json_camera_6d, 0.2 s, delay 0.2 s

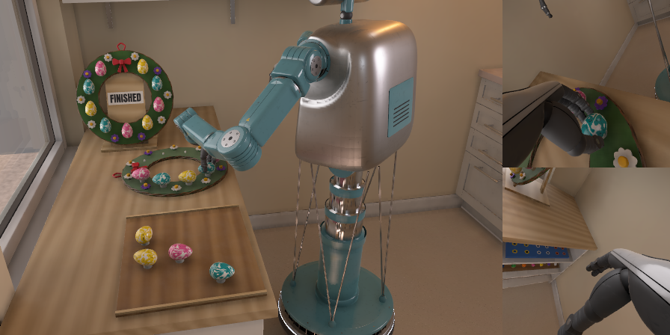R 130 -341 1851, 1 90 44, -77 -28 58, 96, tips 15 -12 123, 21 106 124, 4 106 125. L -150 -9 1525, 1 90 44, -26 43 -86, 35, tips 15 -18 124, 24 -69 125, 6 -66 125. Base. Camera 719, -1 -90 -44
{"right": {"position": [0.130, -0.341, 1.851], "rotation": [-0.640, 0.347, -0.685, -0.768, -0.277, 0.577], "gripper": 0.096, "thumb": [0.015, -0.012, 0.123], "index": [0.021, 0.106, 0.124], "middle": [0.004, 0.106, 0.125]}, "left": {"position": [-0.150, -0.009, 1.525], "rotation": [0.964, 0.105, -0.242, -0.264, 0.429, -0.864], "gripper": 0.035, "thumb": [0.015, -0.018, 0.124], "index": [0.024, -0.069, 0.125], "middle": [0.006, -0.066, 0.125]}, "base": [0.000, 0.000, 0.000]}

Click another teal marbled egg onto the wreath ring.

{"right": {"position": [0.130, -0.342, 1.851], "rotation": [-0.640, 0.347, -0.685, -0.768, -0.278, 0.577], "gripper": 0.096, "thumb": [0.015, -0.012, 0.123], "index": [0.021, 0.106, 0.124], "middle": [0.004, 0.106, 0.125]}, "left": {"position": [-0.150, -0.013, 1.523], "rotation": [0.965, 0.106, -0.241, -0.264, 0.431, -0.863], "gripper": 0.019, "thumb": [0.018, -0.048, 0.116], "index": [0.022, -0.054, 0.121], "middle": [0.006, -0.053, 0.120]}, "base": [0.000, 0.000, 0.000]}
